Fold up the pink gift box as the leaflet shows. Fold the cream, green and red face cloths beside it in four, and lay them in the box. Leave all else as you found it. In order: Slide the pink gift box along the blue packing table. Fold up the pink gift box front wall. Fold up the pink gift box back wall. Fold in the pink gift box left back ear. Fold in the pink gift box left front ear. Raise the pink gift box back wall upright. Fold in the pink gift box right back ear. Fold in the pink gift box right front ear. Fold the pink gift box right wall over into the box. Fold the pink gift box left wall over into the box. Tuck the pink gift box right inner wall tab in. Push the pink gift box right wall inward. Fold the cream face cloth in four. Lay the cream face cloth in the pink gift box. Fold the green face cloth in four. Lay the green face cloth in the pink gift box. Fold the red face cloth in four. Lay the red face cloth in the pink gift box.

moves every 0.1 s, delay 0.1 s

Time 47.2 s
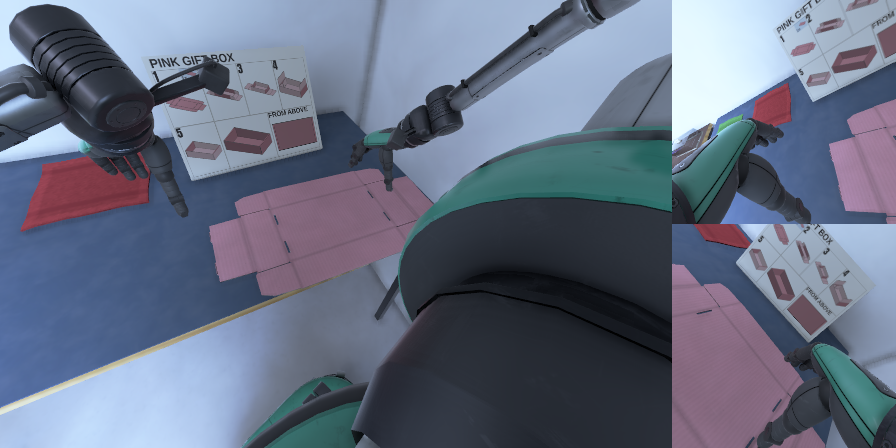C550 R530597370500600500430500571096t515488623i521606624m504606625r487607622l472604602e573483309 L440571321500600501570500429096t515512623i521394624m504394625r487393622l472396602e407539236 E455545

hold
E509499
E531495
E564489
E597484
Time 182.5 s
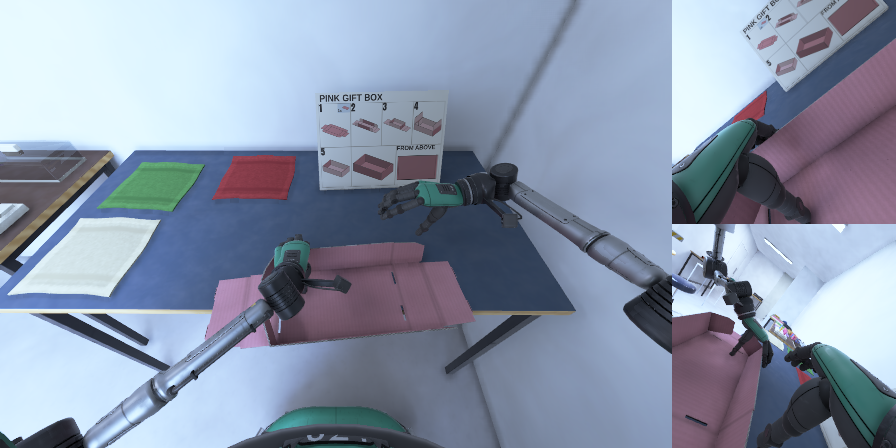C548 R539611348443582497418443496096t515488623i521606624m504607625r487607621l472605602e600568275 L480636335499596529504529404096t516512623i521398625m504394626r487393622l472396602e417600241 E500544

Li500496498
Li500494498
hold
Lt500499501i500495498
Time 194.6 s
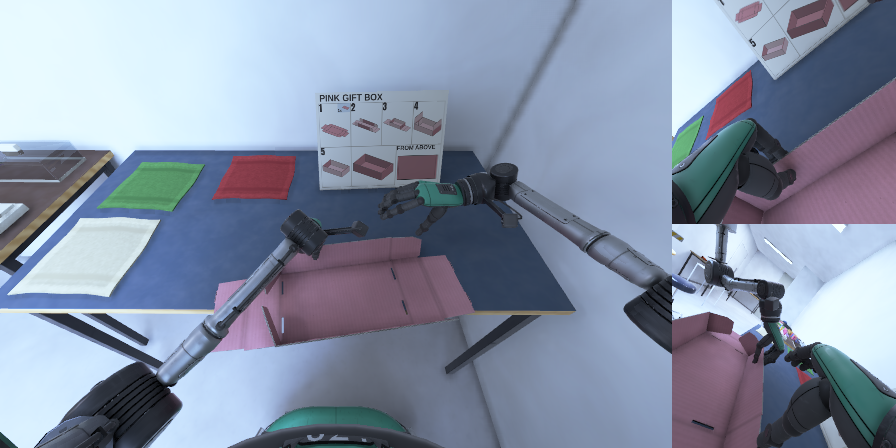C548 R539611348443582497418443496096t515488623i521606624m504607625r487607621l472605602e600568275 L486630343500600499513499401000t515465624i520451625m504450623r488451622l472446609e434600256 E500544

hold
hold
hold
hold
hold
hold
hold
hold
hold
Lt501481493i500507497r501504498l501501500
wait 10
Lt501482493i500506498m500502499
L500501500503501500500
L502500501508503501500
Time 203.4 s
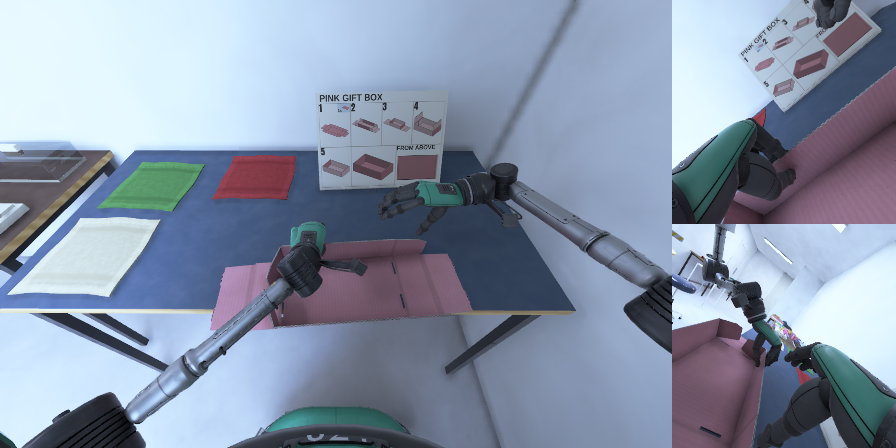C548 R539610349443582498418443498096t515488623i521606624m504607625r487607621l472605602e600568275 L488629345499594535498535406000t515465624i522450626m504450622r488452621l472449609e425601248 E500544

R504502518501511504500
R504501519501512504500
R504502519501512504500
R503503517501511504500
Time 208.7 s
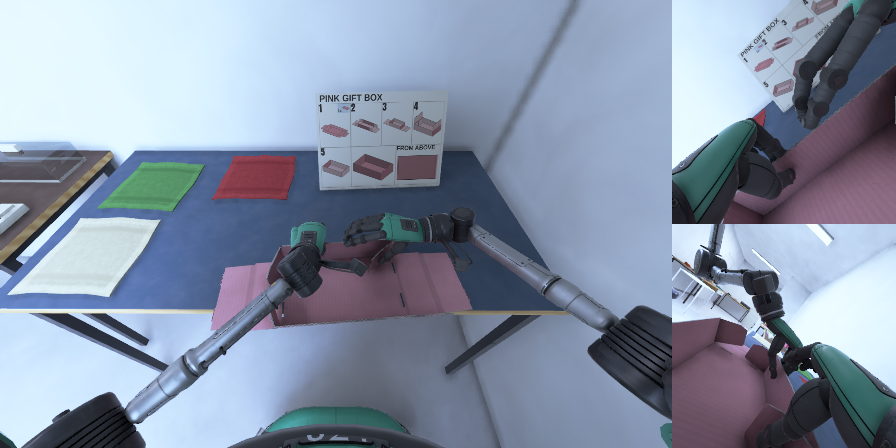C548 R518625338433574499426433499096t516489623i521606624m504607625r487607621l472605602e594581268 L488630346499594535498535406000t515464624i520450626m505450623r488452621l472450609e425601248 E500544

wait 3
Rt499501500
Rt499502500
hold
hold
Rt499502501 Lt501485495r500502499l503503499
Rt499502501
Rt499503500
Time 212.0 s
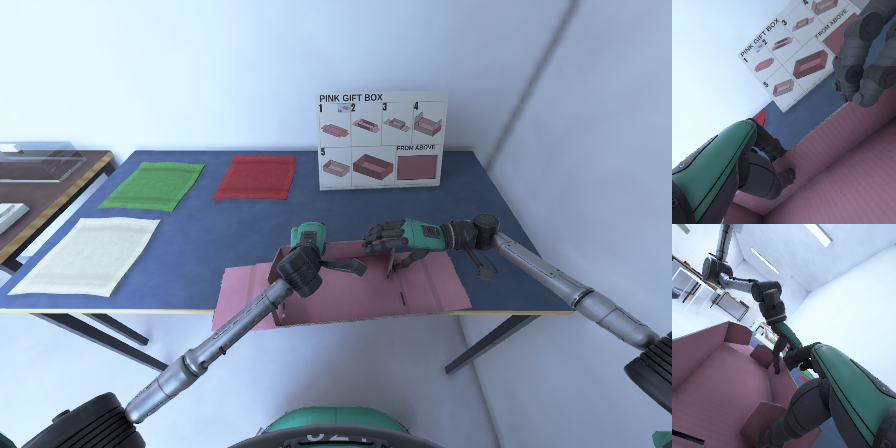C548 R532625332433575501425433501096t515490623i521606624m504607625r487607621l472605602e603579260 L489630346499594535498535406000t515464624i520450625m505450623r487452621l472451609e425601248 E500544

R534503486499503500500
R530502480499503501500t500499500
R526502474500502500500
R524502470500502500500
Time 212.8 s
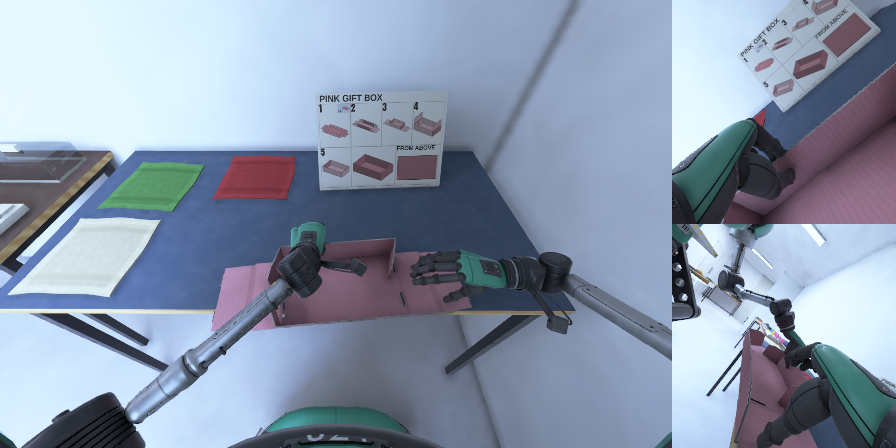C548 R555627311434574507426433507096t515488623i521606624m504607625r487607621l472605602e617572236 L488630346499594535498535406000t515464624i520450625m505450623r487452621l472451609e425601248 E500544

R502504468e503499471
R489505478e497506480
R480504491
R476504498
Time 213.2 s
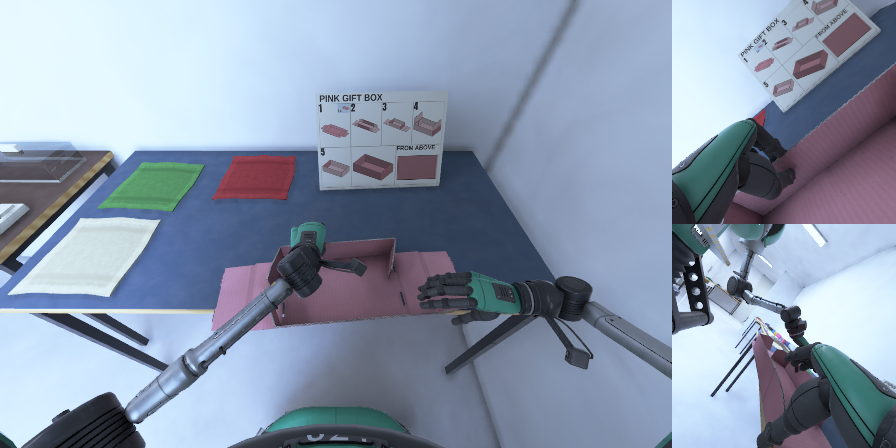C548 R552629301434574507426433507096t515488623i521606624m504607625r487607621l472605602e617573227 L488630346499594535498535406000t515464624i520450625m505450623r487452621l472451609e425601248 E500544

R477504500
R485503500
Lt500486495i500508497m500503498l503503499
hold
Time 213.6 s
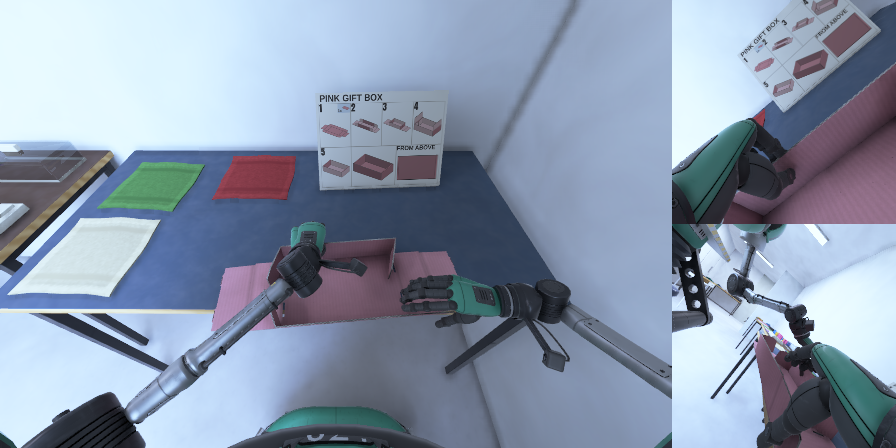C548 R545630301434574507426433507096t515488623i521606624m504607625r487607621l472605602e615576227 L488630346499594535498535406000t515464624i521450626m505450623r487452621l472451609e425601248 E500544

hold
R500496508
R499492516
R498493521
R498496521499499500500
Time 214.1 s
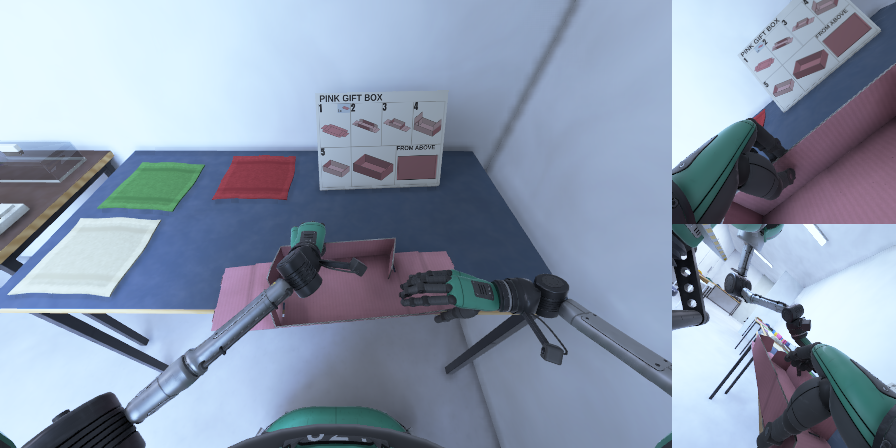C548 R545628305433574507426433507096t516488623i521606624m504607625r487607621l472605602e614577231 L488630346499594535498535406000t515464623i521450626m505450623r487452621l473451609e425601248 E500544

R496497521
R493496520500499500500t499500500
R490496518501499500500
R487496516
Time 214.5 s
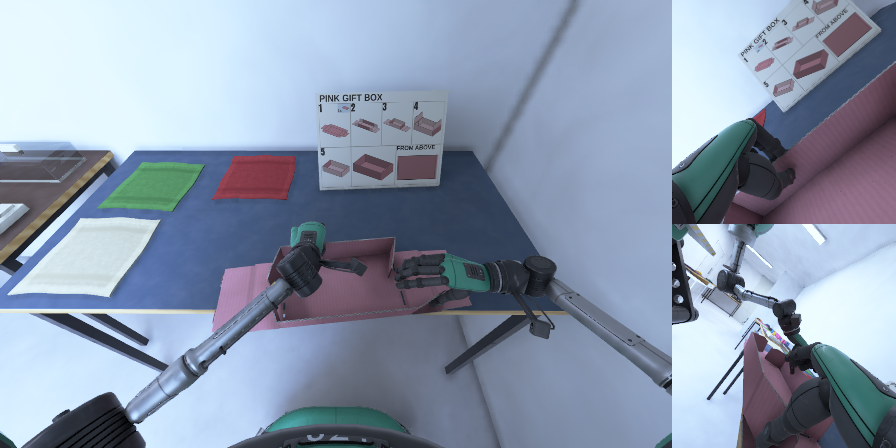C548 R543626314433574505426433506096t516487623i521606624m504607625r487607621l472605602e610581238 L488630346499594535498535406000t515464623i521449626m505450623r487452621l473451609e425601248 E500544

R484496514500499500500t498501500e493504515
R482496511500499500500t497501500
R481496508500499500500
R480496505500499500500
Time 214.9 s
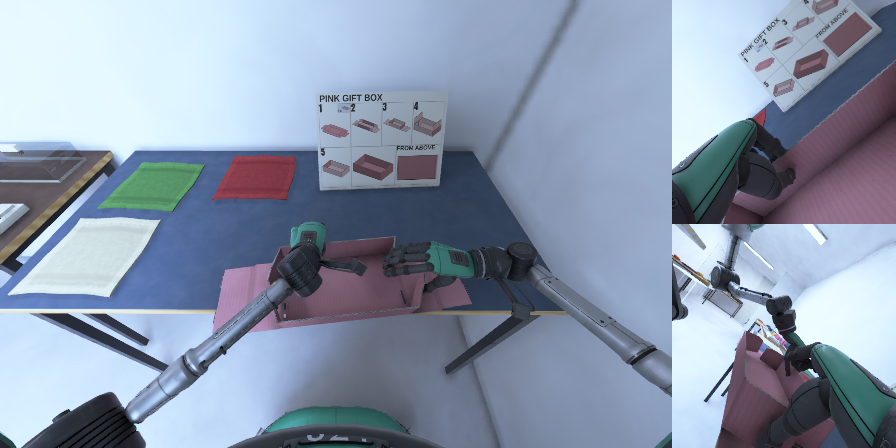C548 R536625319433574504426433505096t516486622i521606624m504607625r487607621l472605602e607583243 L488630346499594535498535406000t515464623i521449626m505450623r487452621l473451609e425601248 E500544

R479497501501499500500t498503501
R479498497501499500500 Lt501486496l501502499
R479499494500499500500
R480499492500498500500t500503501
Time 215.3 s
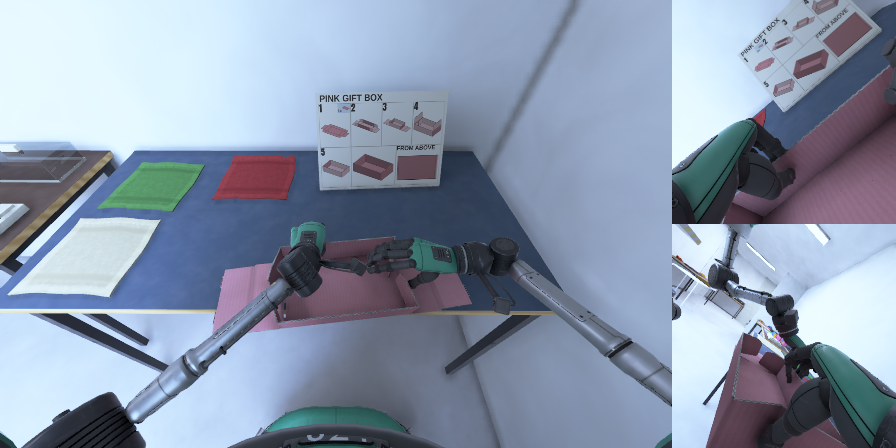C548 R527624319433574504426433504096t513487623i521606624m504607625r487607621l472605602e605585244 L488630346499594535498535406000t515464624i521449626m505450623r487452621l473451609e425601248 E500544

R482501490t501503501
R485502489
R488502489t502502501e502500496
R491501490500499501500t502501500
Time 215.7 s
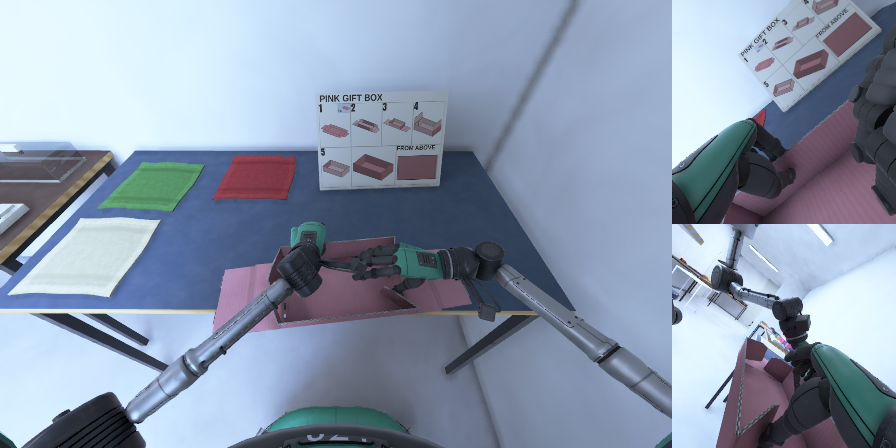C548 R520624314433575503425433502096t513489623i521606624m504607625r487607621l472605602e604586243 L488630346499594535498535406000t515464624i521449626m505450623r487452621l472451609e425601248 E500544

R495501493
Rt502501500
Rt502500501
hold
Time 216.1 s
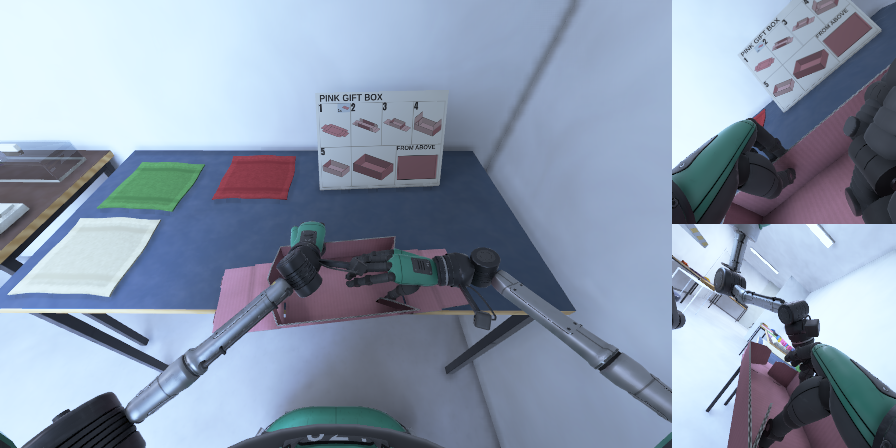C548 R518624312433574502426433502096t515489623i521606624m504607625r487607621l472605602e604586242 L488630346499594535498535406000t515464624i521449626m505450623r487452621l472451609e425601248 E500544

hold
hold
R501500502t501501501i500498501m500499500r500499500
R509499507t500506501i500489501m500493500r500493500l500496503
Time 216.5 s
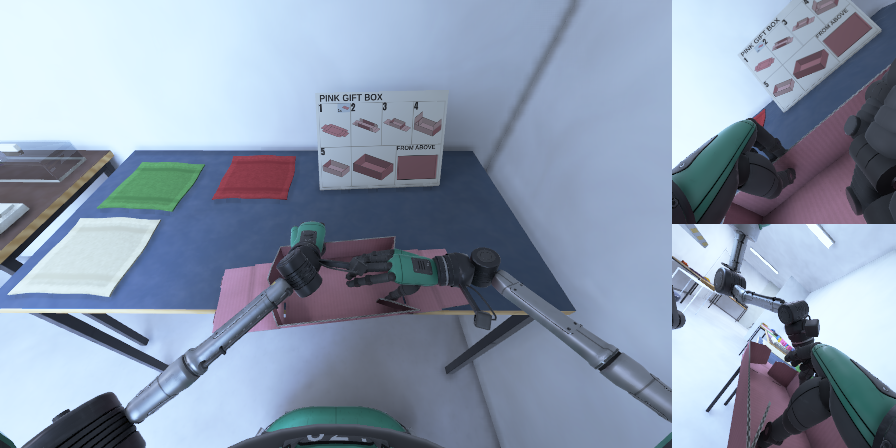C548 R518624312433574502426433502096t516489623i521606624m504607625r487607621l472605602e604586242 L488630346499594535498535406000t515464624i521449626m505450623r487452621l472451609e425601248 E500544

R517498513500501500500t500512501i500484501m500488500r500488500l500491505
R521498516500502500500t500513501m500488500r500488500
R522498515i500496500m500488500r500488500l500492504
R528500508500502500500i500497500m500495500r500495500l500496502
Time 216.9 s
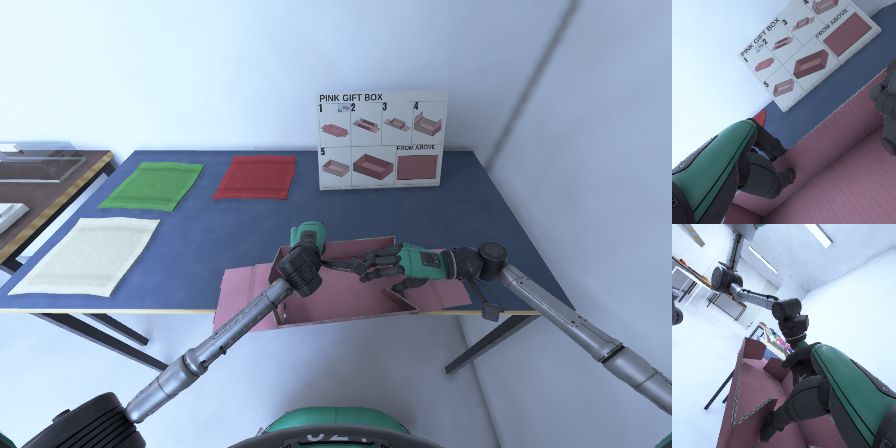C548 R525624317433574503426433503075t515502626i521590625m504594625r487594621l472596607e605585244 L488630346499594535498535406000t515464624i521449626m505450623r487452621l472451609e425601248 E500544

R534504499500503500500t500503498m500495500r500496500l500496501
R537507494500504501500t500499500i500495500l500497501e512491487
R535506494500503501500t500507500i500494500m500495499
R522504497500502501500t500502500i501500500m500499500
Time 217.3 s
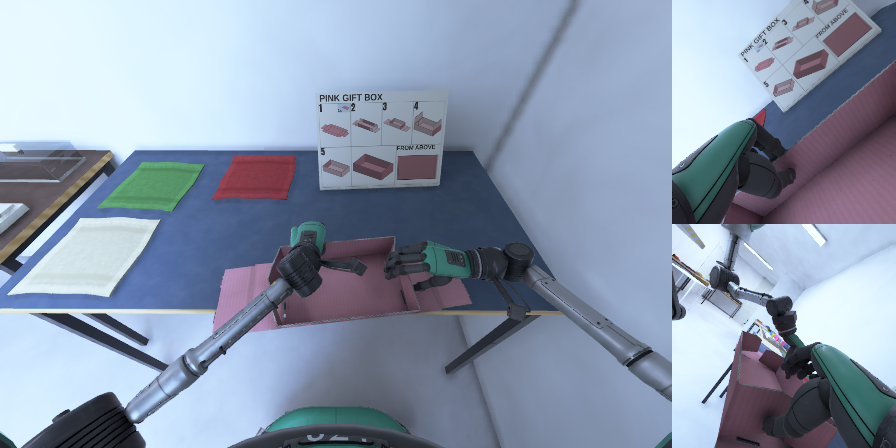C548 R540625317432573506427432506068t515504625i521586625m504588625r487588621l473588609e609582239 L488630346499594535498535406000t515464624i522449626m505450623r487452621l472451609e425601248 E500544

Rt500504500i501500500m500499500
Rt500498500i500503500m500501501
hold
hold
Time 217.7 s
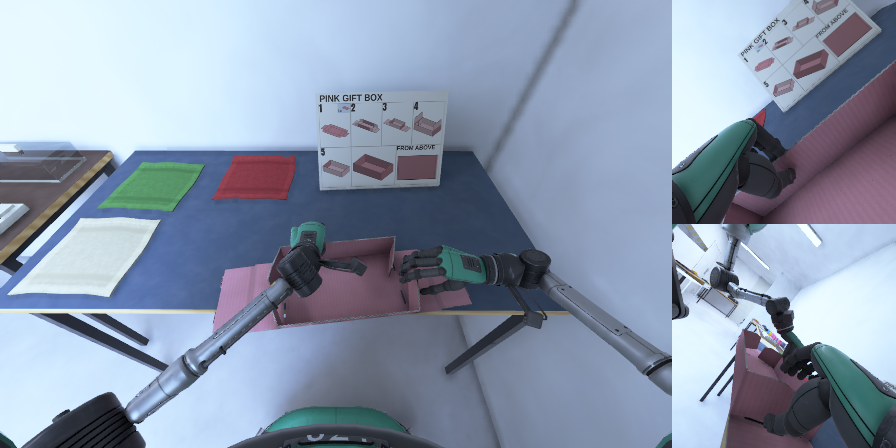C548 R543626317432573507427431507065t515507625i521586625m504587626r487588621l473588610e610581239 L488630346499594535498535406000t515464624i522449626m505450623r487452621l472451609e425601248 E500544

R513501496500502501500 L500501499
R527501492500503502500 L500500499
R533502490500503502500 L500499499501502500500e494498502
R532501490500503502500 L500499500501504500500
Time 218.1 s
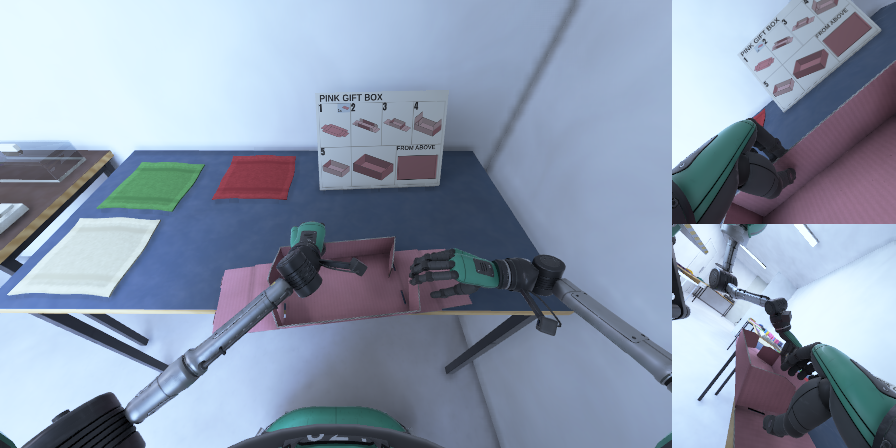C548 R552626314431571509429430509066t515506625i521587625m504587626r487588621l473588610e612579234 L488630345500594535497535406000t516464624i522449626m505450623r487452621l473451609e424601248 E500544

R532501490500504502500 L500500500501505500500
R532501490500504502500 L499500500501505500500
R531502490500503502500e501499488 L499500500501506500500
R531502490500503502500e497504488 L499500500500506500500
